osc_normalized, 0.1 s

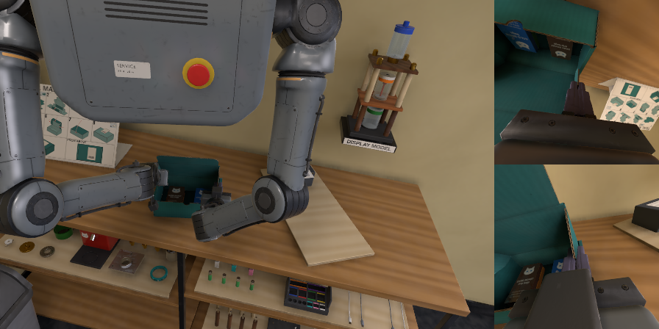R 319 -131 108, 98 -11 -17, -12 -99 -2, 6. L 319 75 142, 76 -5 -64, 6 100 -1, 2. Base. Camera -571 -55 836, 81 -15 -57, -12 -99 10

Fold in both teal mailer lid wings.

[0.000, 0.000, 0.000, 0.000, 0.000, 0.000, 1.00, 0.005, -0.001, 0.002, -0.012, -0.002, 0.007, 0.71, 0.000, 0.000, 0.000]
